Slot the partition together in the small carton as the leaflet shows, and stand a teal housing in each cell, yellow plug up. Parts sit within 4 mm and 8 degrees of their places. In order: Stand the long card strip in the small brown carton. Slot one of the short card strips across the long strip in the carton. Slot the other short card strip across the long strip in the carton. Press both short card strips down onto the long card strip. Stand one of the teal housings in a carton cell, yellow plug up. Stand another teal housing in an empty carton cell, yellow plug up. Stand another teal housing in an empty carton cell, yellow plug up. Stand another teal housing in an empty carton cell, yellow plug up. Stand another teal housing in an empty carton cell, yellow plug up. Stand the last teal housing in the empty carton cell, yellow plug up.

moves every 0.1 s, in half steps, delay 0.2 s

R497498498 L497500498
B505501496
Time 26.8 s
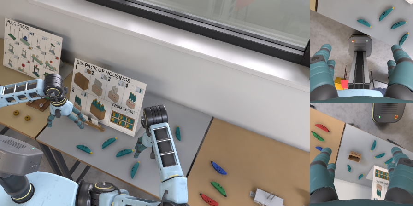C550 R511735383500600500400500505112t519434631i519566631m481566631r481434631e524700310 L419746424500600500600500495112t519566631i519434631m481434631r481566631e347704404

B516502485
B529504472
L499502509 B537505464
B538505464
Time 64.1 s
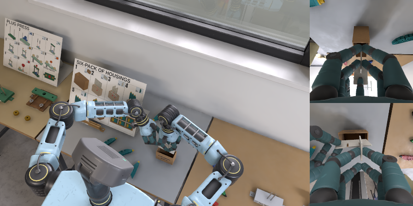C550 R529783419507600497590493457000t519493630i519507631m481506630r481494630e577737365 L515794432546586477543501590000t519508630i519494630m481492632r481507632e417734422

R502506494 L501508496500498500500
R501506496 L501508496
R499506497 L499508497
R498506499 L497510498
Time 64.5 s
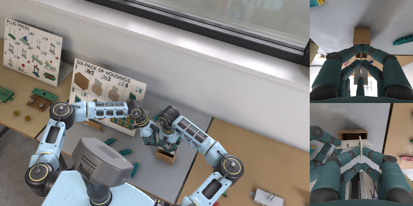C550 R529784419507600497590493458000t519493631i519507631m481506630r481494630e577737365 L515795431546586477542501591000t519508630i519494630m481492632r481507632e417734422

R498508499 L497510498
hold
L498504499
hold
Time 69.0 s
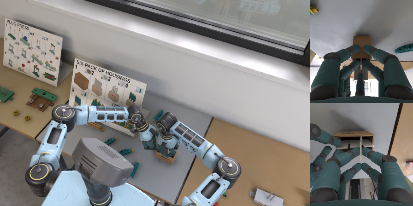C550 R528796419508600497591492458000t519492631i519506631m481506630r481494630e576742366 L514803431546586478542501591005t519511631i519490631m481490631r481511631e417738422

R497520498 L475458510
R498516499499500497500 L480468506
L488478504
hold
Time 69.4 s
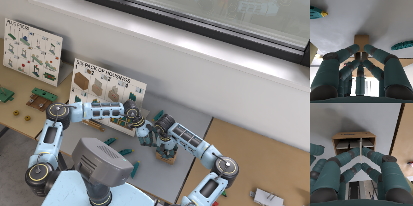C550 R527800419510599495590489459000t519492631i519506631m481506630r481494630e575743367 L510797433546586478542501591007t519512631i519489631m481488631r481512631e413735422

R499504497
hold
hold
hold
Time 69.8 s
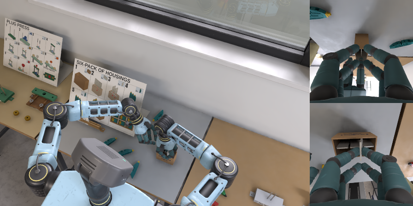C550 R527800419511599495590488458000t519492631i519506631m481506630r481494630e574743367 L508794434546586478542501591007t519512631i519489631m481488631r481512631e411734422

hold
L499502497
hold
hold
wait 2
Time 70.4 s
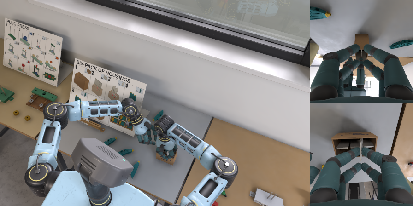C550 R527801419511599496590488458000t519492631i519506631m481506630r481494630e574743367 L508794434546586478542501591007t519512631i519489631m481488631r481512631e411734422

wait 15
R502500497501500506500
R506498494503500509500
R509500494506500513500
R509500494506500513500
R506504494505500511500
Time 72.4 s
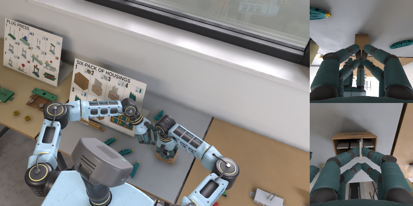C550 R528800419508600497591491458000t519492631i519506631m481506630r481494630e575744366 L508794434546586478542501591007t519512631i519489631m481488631r481512631e411734422

R502506497503500509500
R502508497
R502510497501500506500
R502512497501500506500
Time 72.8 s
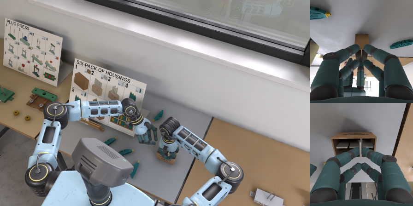C550 R529801419502600500591498458000t519492631i519506630m481506630r481494630e578744362 L508794434546586478542501591007t519512631i519489631m481488631r481512631e411734422

R504510498
hold
L498498499
hold
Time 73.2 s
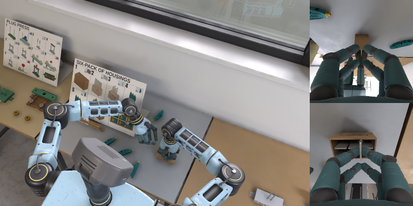C550 R529802419499600500591501458000t519492631i519506631m481506630r481494630e580745361 L509794434546586478542501591007t519512631i519489631m481488631r481512631e411734422

hold
R498494499t500504499i500493497m500494498r500506498 L471498512502500504500t500508500i500491500m500492500r500508500
R498486499t500499500i500499500m500501500r500501500 L439498527506500509500
R498470499t500498500i500502500m500502500r500498500 L400498547509500515500t500507500
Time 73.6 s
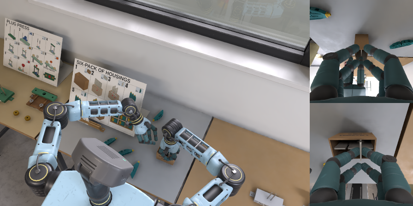C550 R529803419499600500591501458000t519492631i519506631m481506630r481494630e580745361 L508794434546586478542501591007t519512631i519489631m481488631r481512631e411734422

R501454496t500496500i500504500m500504500r500496500e499490504 L374498561510500521500e437476490
R517442485t500490500i500512500m500510500r500489500e516474487 L357496568511500524500
R540440469t500488500i500514500m500512500r500487500 L350496571512502525500m500499500r500501500
R574448446t500492500i500511500m500511500 L350496571514502526500
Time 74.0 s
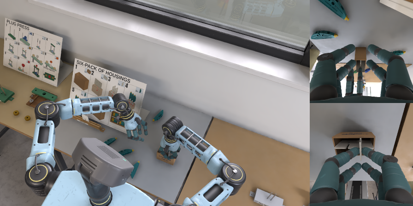C550 R529798419499600500591501458004t519489631i519509631m481509631r481492631e580744361 L492794442539590482542500591024t519520631i519480631m481481631r481519631e403732421

R599462429 L350496571513502528500
R619472418i500502500r500497500 L350498571513500528500
R625478412 L349498573513500528500
R623482411499500497500 L347500572513500528500
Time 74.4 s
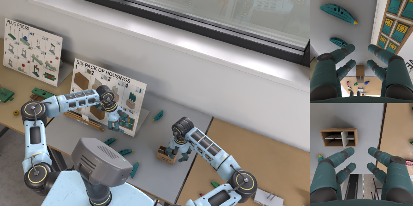C550 R541790411499600501591502458026t519479631i519521631m481520631r481480631e587740352 L468794454526596488542500591024t519520631i519480631m481480631r481520631e392729418

R615486416 L347502572513502528500
R596490431 L351504570513502528500
R573492447 L361506566512502525500e482496491
R544496469 L391516553508500520500e492498494
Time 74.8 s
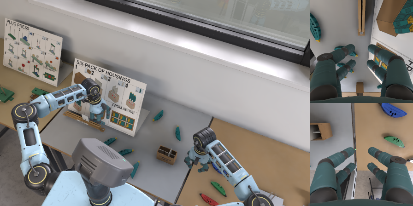C550 R561787397499600502591501458026t519479631i519521631m481521631r481479631e595737330 L443794466512599495543500590024t519520631i519480631m481480631r481520631e385728414

R521498483 L424526536507500514500
L461522520
L483514508
hold
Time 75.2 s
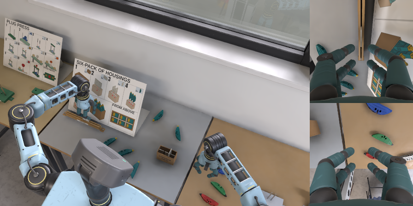C550 R568786392500600501591501458026t519479631i519521631m481521631r481479631e596736320 L426797475501600500543500590024t519520631i519480631m481480631r481520631e382728413

hold
hold
L499514494t500495500i500505500m500505500r500495500
L499528494500498500500
L499534494t500495500i500505500m500505500r500495500
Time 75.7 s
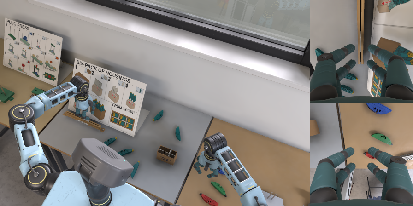C550 R568786392500600501591500458026t519479631i519521631m481521631r481479631e596736320 L425798475500600501543499590024t519520631i519480631m481480631r481520631e382728413

L501528496t500495500i500505500m500506500r500495500
L499516497500500500500t500495500i500505500m500505500r500495500
Lt500495500i500505500m500505500r500495500
Lt500495500i500505500m500506500r500495500
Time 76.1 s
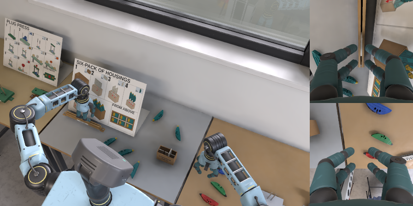C550 R568786392500600501591500458026t519479631i519521631m481521631r481479631e596736320 L425803475500600500542500591013t519514631i519485631m481485631r481515631e382730413

Lt500495500i500505500m500505500r500495500
Lt500495500i500505500m500506500r500495500
Lt500496500i500505500r500495500
Lt500497498i500505498m500504498r500496498
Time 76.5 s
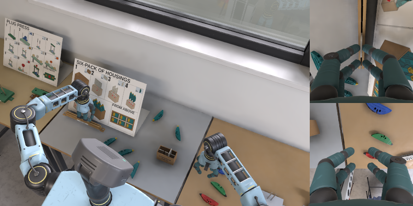C550 R568786392500600501591500458026t519479631i519521631m481521631r481479631e596736320 L425804475500600500543500590002t519508631i519490631m481492631r481509631e382730413

Lt500494496i500510495m500508495r500492495
L499492497t500492495i500514492m500513493r500488493
L499482497i500513493m500512494
L506460494500502500500t500492496
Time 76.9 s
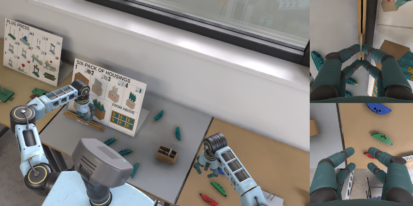C550 R568786392500600501591500458026t519479631i519521631m481521631r481479631e596736320 L425804475500600500543500590000t519507631i519492631m481494631r481507631e382730413

L518434488500508500500
L546424473500522500500
L584430452500538500500
L614446436500552500500
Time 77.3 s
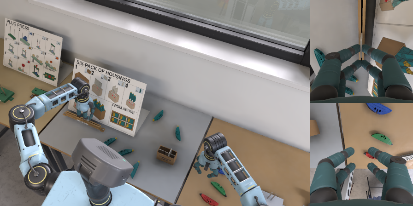C550 R568786392500600501591500458026t519479631i519521631m481521631r481479631e596736320 L426799474500600500544500590000t519506630i519492631m481495630r481506630e382729413

L632462427500560500500e548478522
L639472424500564500500e558480524
L641478420498566499500e573478527
L641482420498566499500
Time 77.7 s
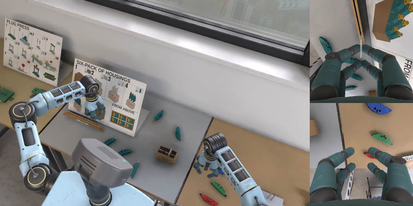C550 R568786392500600501591500458026t519479631i519521631m481521631r481479631e596736320 L441789466500600501565499576000t519506630i519492631m481495630r481506630e385724414

L639484419498566499500
L639486419498566499500
L641488420498566499500
L641488420498564499500
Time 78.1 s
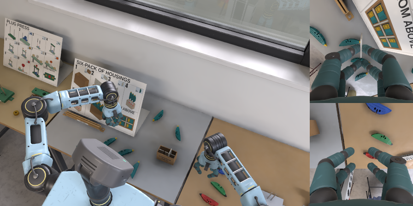C550 R568786392500600501591500458026t519479631i519521631m481521631r481479631e596736320 L465786453499600501588500547000t519506630i519492631m481495630r481506630e397721418

L640488422501564498500
L638490421501564498500
R498498499 L638490421499566497500
L638492421499564497500
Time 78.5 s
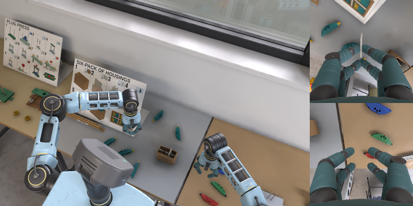C550 R568786392500600501591500458026t519479631i519521631m481521631r481479631e596736320 L488784441499600500599501512000t519506630i519493631m481495630r481506630e415721421

L634492423499562497500
L614500436499552497500
L581512453501538498500
L546518473501524498500
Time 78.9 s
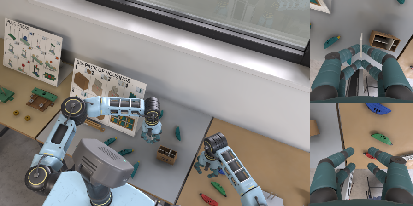C550 R568786392500600501591500458026t519479631i519521631m481521631r481479631e596736320 L511782428499600500597501476000t519506630i519493631m481495630r481506630e435722418

hold
L505506496
hold
hold
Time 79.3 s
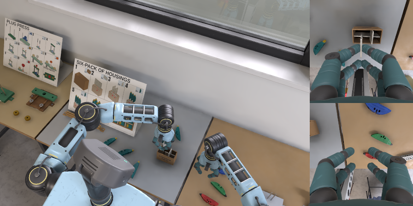C550 R568786392500600501591501458026t519479631i519521631m481521631r481479631e596736320 L522785422499600500591501459000t519506630i519493631m481495630r481506630e446724414

hold
hold
hold
L494498498
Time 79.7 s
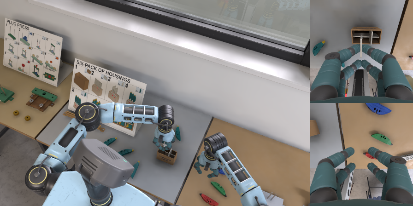C550 R568786392500600501591501458026t519479631i519521631m481521631r481479631e596736320 L522785422500600501591500458000t519506630i519493631m481495630r481506630e446724414

hold
hold
hold
L498508499499500502500
L498518499501500503500
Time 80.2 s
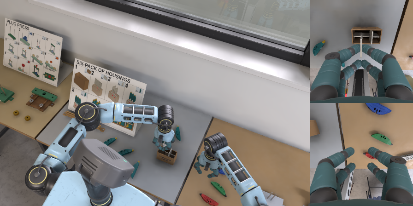C550 R568786392500600501591501458026t519479631i519521631m481521631r481479631e596736320 L522785422500600501591500458000t519506630i519493631m481495630r481506630e446724414

L498530499
L498536499501498503500
L498538499501498503500
L498540499
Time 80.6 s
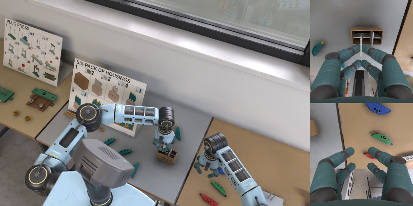C550 R568786392500600501591501458026t519479631i519521631m481521631r481479631e596736320 L522788422499600501591502458000t519506630i519493631m481495630r481506630e447725414

L498540499
L497540498
L497540498
L497540498
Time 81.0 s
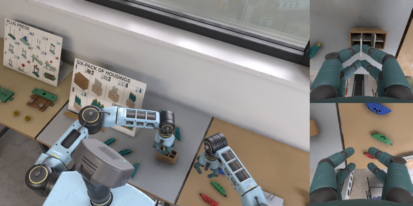C550 R568786392500600501591501458026t519479631i519521631m481521631r481479631e596736320 L522795422497600501591503459000t519506630i519493631m481495630r481506630e448728413

L498534499
L497526498
L497516498
hold
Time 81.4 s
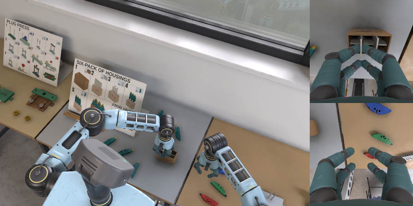C550 R568786392500600501591501458026t519479631i519521631m481521631r481479631e596736320 L522801422497600501591503459000t519506630i519493630m481495630r481506630e449731413

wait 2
Lt500493497i500513493
hold
L498492499t500496499i500507497m500506497r500494497
L498480499t500499500i500500501m500501500r500501500e507484497
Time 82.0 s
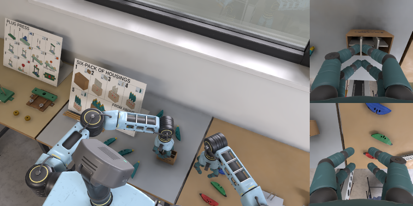C550 R568786392500600501591501458026t519479631i519521631m481521631r481479631e596736320 L522802422497600501591503459000t519506630i519493630m481495630r481506630e449732413

L498468499t500502500i500498500m500498500r500502500e504478498
L498460499t500504500i500496500m500496500r500504500
L502464497499502497500t500506500i500495500m500493500r500505500
L510472492t500506500i500495500m500493500r500505500
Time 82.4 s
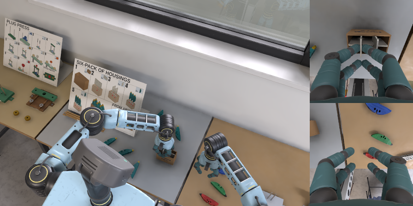C550 R568786392500600501591501458026t519479631i519521631m481521631r481479631e596736320 L522799422497600501591503459001t519508631i519490631m481493631r481508631e449730413

L515486491499502494500t500504500i500497500
L513498492
L509510494
L502518497r500501500
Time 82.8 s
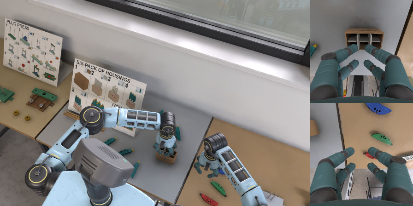C550 R568786392500600501591501458026t519479631i519521631m481521631r481479631e596736320 L524795421499600500591501458012t519514631i519486631m481487631r481513631e449728413

L499522497
L498522499
L497522498
L497522498
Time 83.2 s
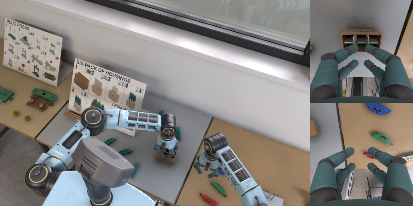C550 R568786392500600501591501458026t519479631i519521631m481521631r481479631e596736320 L525798421500600500591500458012t519514631i519486631m481486631r481514631e450730412

L497524498
L498524499
L498522499t500501501i500499501
hold
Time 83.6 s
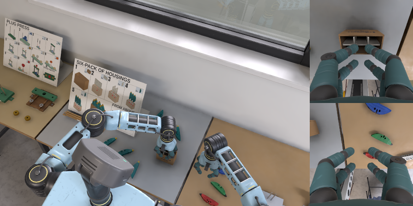C550 R568786392500600501591501458026t519479631i519521631m481521631r481479631e596736320 L525801421500600500591500458011t519514630i519486631m481486631r481514631e450731412

Li500499501
hold
hold
L496492499t500508501i500492501m500494501r500506501
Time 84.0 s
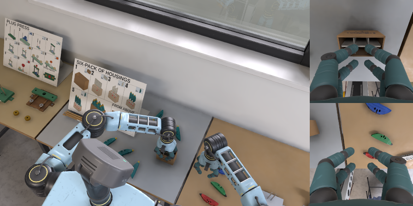C550 R568786391500600501591501458026t519479631i519521631m481521631r481479631e596736320 L526803421500600501591500458012t519514631i519486631m481486631r481514631e451732412

L496476499t500519500i500480500m500484500r500515500
L497458498t500521500i500478500m500485500r500515500
L491448499500502500500t500510500i500488500
L465454503500514500500t500501500i500498500
L427468512500530500500t500497500
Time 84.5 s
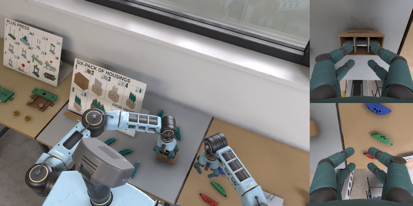C550 R569786392500600501591501458026t519479631i519521631m481521631r481479631e596736320 L526800421500600500591500458041t519529631i519472632m481475631r481524631e450731412

L385492522500546500500
L353512530499560502500
L333528531499568502500
L326536531499572502500
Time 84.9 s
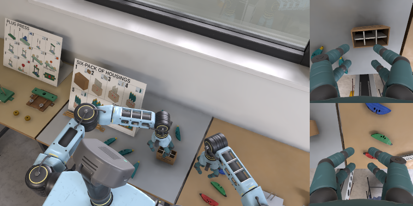C550 R569786392500600501591501458026t519479631i519521631m481521631r481479631e596736320 L517795422500600501585500447045t519530631i519470632m481470631r481530631e441727417

L330546529499570502500
L341554527499566502500
L379562521498550503500
L420562512498532503500
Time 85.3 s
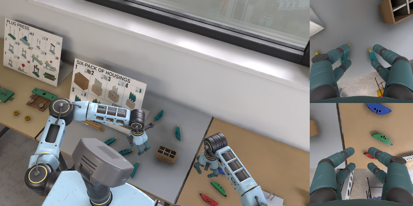C550 R568786392500600501591501458026t519479631i519521631m481521631r481479631e596736320 L490800428501600501558500419044t519530631i519470632m481470631r481530631e415728422

L461546505499516502500
hold
hold
hold
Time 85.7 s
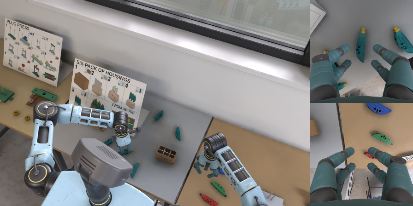C550 R568786392500600501591501458026t519479631i519521631m481521631r481479631e596736320 L474809431500600500538500408044t519530631i519470632m481470631r481530631e402732421

hold
L500518500500498500500t500494499i500506499m500505500r500495500
L501536498
L501542498t500495500e517514504
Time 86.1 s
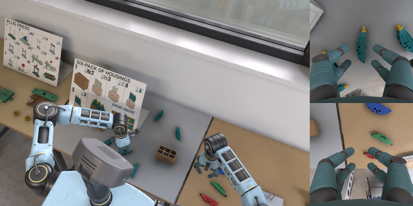C550 R568786392500600501591501458026t519479631i519521631m481521631r481479631e596736320 L474810431500600500537500407044t519530631i519470632m481470631r481530631e401732420

L499536497t500496500i500505500m500505500r500495500
L498520499t500496500i500504500m500505500r500495500
Lt500495500i500504500m500505500
Lt500496500i500504500m500505500r500495500
